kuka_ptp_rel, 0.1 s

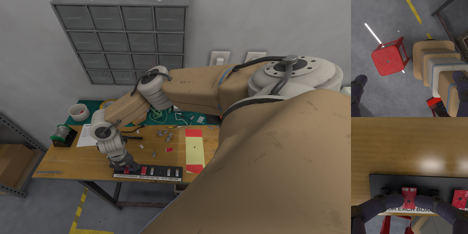R joints 66 12 -104 65 -62 -14 -68, 384 -163 11, 0 0 -100, -85 -52 0, 13, tips 0 -16 130, 0 14 130. L joints 134 46 -116 137 -73 24 -92, 279 285 339, 0 0 -100, 0 -100 0, 126, tips 0 75 146, 0 -74 147. Torso joints 575. Base. Head -55 50. Camera 62 -62 690, 37 -53 -77, -82 -57 0

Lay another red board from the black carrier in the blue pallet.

R: GRIP(0.0)
